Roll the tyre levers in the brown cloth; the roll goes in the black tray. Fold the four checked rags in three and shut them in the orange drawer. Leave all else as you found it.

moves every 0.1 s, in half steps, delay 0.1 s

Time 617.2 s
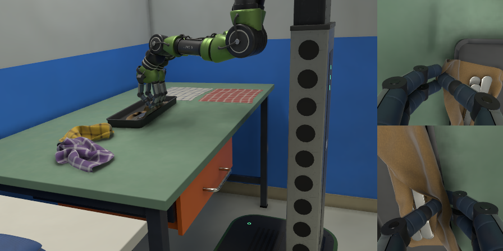C516 R461579634500600500592500461000t500494646i512507648m488506648e562511640 L459573597500600500407500537000t500506645i512494647m488496647e544513538

R514508487 L531530486
R515510489 L529532486
R515508489 L525528488
R514508491 L520524491
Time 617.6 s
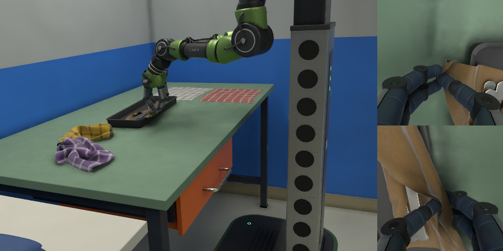C516 R463581632500600500592500462000t500494646i512507648m488506648e563511640 L464578595500600500407500537000t500506645i512494647m488496647e548512535

L516518492
R507504497 L511512495
hold
hold
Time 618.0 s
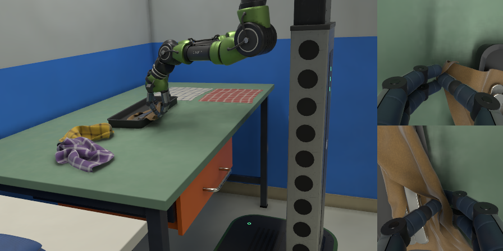C516 R464582631500600500592500461000t500494646i512507648m488507648e564511640 L466581594500600500407500537000t500506645i512494647m488496647e549512534

hold
hold
L504502500
R503500501 L505506502
R504500505 L508516503
